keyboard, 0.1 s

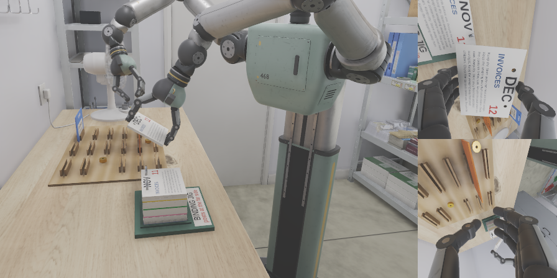R -262 264 1147, 35 85 -40, 94 -32 15, 22, tips 0 -21 145, 23 19 147, 0 19 146, -23 19 147. L -155 290 873, -49 87 -5, -87 -49 -1, 100, tips 0 60 145, 23 -58 147, 0 -58 147, -23 -58 147. Base. Camera 485, 1 34 94, 100 -3 0

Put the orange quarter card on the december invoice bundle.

R> f19 w22 i1 q1 j6 L> d15 f9 s23 i1 q2 l5 x15
